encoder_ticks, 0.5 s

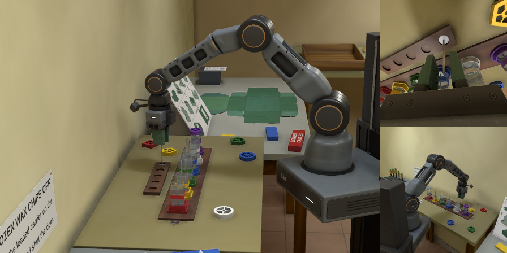R joints 32 37 86 0 57 8, 501 -273 96, 0 0 -100, -64 -77 0, 22. Torso joints 496. Base. Camera 955 1569 758, -27 -91 -31, -95 30 -3
2410,2469,3030,2051,2693,2140,22,496,0,0,2048

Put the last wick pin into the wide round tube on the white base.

2410,2469,3028,2051,2694,2140,0,496,0,0,2048
